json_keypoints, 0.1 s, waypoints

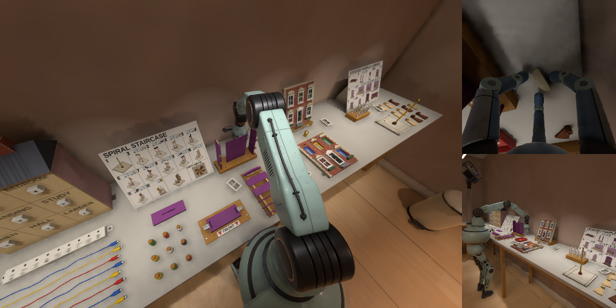R 610 -205 25, 0 0 -100, 66 -76 0, 41, tips 0 -28 147, 24 14 147, -25 15 147. Base. Camera 35 173 745, 55 -31 -78, -49 -87 0
{"arm": {"points": [609.4, -205.2, 144.9, 590.0, -181.9, 24.9, 630.1, -228.1, 25.0], "thumb": [0.0, -28.3, 146.5], "index": [24.4, 14.2, 146.9], "middle": [-25.2, 14.5, 146.5]}, "base": [0.0, 0.0, 0.000]}

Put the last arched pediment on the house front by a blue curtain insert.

{"arm": {"points": [609.1, -205.1, 138.5, 593.0, -185.4, 18.4, 627.2, -224.6, 18.7], "thumb": [0.0, -23.3, 146.5], "index": [19.4, 11.2, 146.9], "middle": [-21.2, 12.1, 146.5]}, "base": [0.0, 0.1, 0.000]}
